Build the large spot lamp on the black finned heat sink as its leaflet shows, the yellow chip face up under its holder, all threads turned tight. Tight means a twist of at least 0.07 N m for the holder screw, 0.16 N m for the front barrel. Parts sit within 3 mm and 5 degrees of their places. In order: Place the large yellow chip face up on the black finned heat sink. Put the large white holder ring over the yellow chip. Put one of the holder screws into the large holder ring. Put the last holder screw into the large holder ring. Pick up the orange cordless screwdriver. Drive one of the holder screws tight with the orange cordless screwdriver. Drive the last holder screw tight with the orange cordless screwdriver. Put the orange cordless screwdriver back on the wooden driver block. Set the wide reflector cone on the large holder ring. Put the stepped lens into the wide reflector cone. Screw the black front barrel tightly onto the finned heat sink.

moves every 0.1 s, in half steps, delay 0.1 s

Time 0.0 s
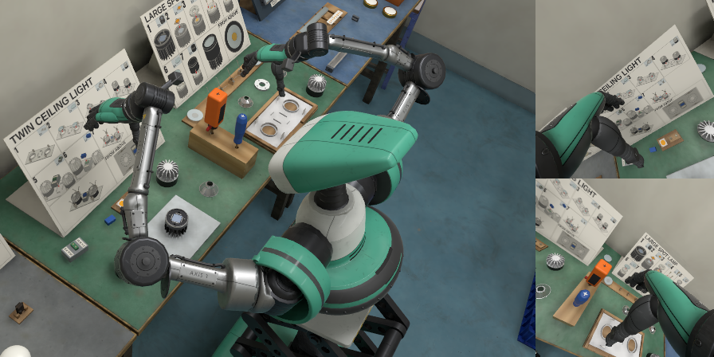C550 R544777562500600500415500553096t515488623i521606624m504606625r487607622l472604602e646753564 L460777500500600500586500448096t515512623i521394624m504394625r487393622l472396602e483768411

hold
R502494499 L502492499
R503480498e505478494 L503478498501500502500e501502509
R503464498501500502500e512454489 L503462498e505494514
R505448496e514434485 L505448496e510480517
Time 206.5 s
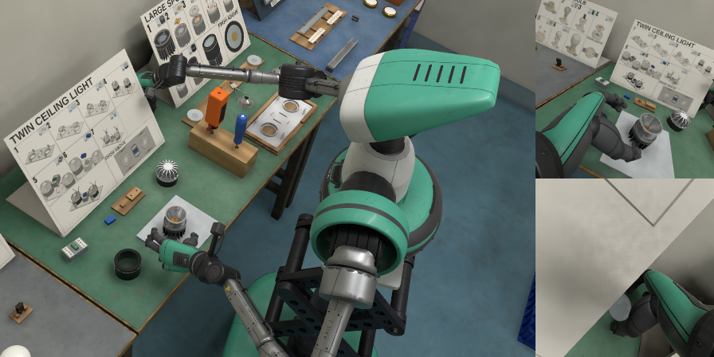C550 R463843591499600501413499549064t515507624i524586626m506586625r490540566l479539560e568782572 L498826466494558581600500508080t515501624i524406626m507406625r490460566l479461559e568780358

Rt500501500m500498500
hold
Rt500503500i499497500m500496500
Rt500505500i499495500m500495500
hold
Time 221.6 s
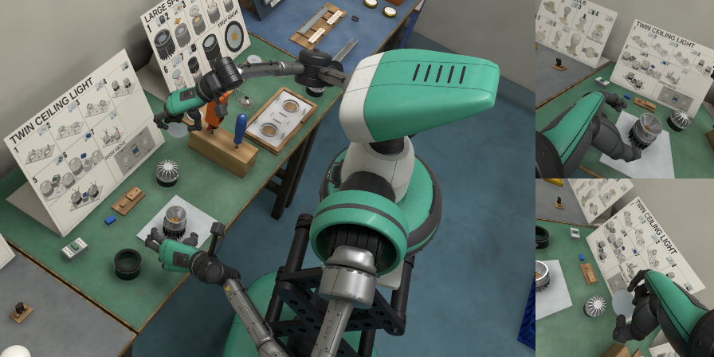C550 R492801528500600500401500489030t516516607i516579608m507544569r491541561l479540556e580779584 L497826466494558581600500508080t515501624i524406626m507406625r490460566l479461559e568780358

R513524389500468500500
R513524389498470501500
R513526391498470501500
R513528395500472500500
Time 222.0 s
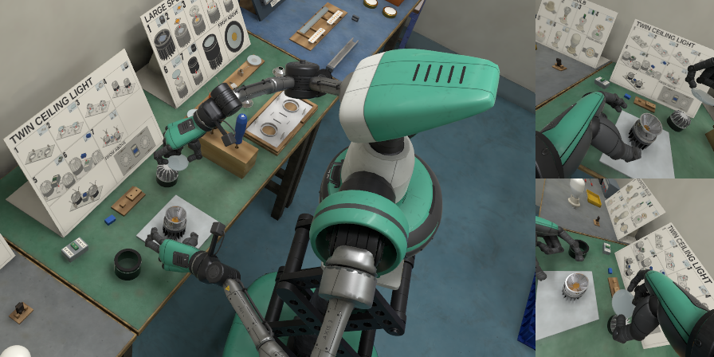C550 R495806505499600500406499467030t516516607i516579608m507544569r491541561l479540556e572783576 L497826466494558581600500508080t515501624i524406626m507406625r490460566l479461559e568780358

R512528404500474500500e471510455
R510534424498480501500
R510538445498488501500
R508544465
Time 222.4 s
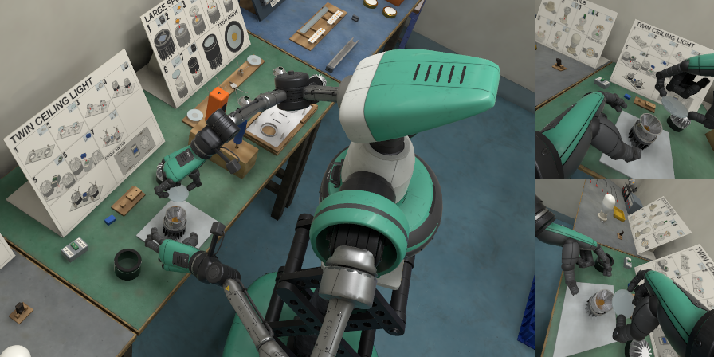C550 R497813487500600500412500452030t516516607i516579608m507544569r491541561l479540556e567786566 L497826466494558581600500508080t515501624i524406626m507406625r490460566l479461559e568780358

R506542476
R503534486
R503522490
R501510496
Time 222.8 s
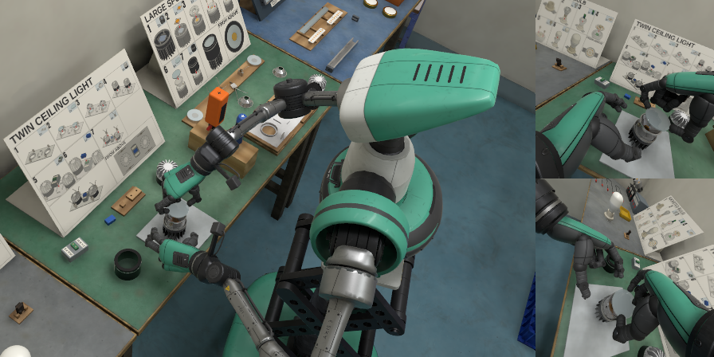C550 R498821482500600500413500451030t516516607i516579608m507544569r491541561l479540556e567790563 L497826466494558581600500508080t515501624i524406626m507406625r490460566l479461559e568780358

hold
hold
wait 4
R499504503
R499510503499500498500
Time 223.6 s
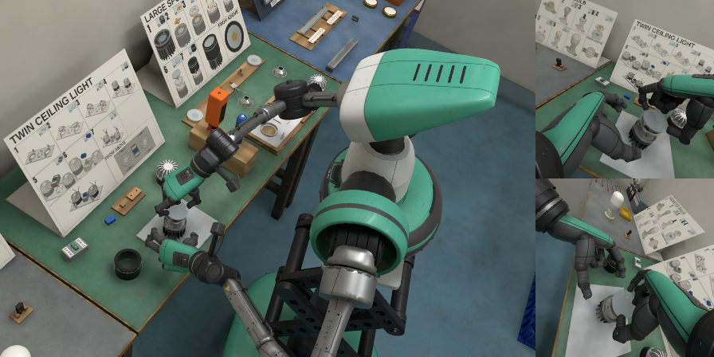C550 R498822482500600500413499451030t516516607i516579608m507544569r491541561l479540556e567791563 L497826466494558581600500508080t515501624i524406626m507406625r490460566l479461559e568780358

R497514503
R496512501
R498508501
R500502500
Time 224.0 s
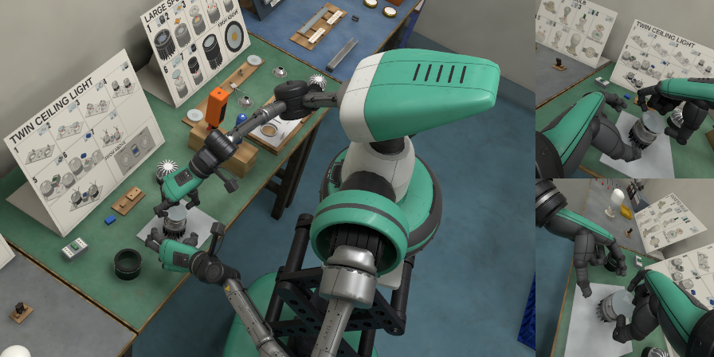C550 R497824483500600499413500451030t516516607i516579608m507544569r491541561l479540556e568791562 L497826466494558581600500508080t515501624i524406626m507406625r490460566l479461559e568780358

hold
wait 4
R500502500
R500506500
R500508500
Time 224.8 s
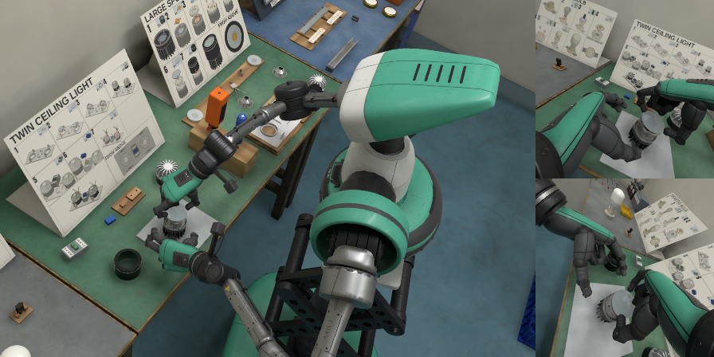C550 R497825483500600499413500451030t516516607i516579608m507544569r491541561l479540556e568791562 L497826466494558581600500508080t515501624i524406626m507406625r490460566l479461559e568780358

R500506500
hold
hold
hold
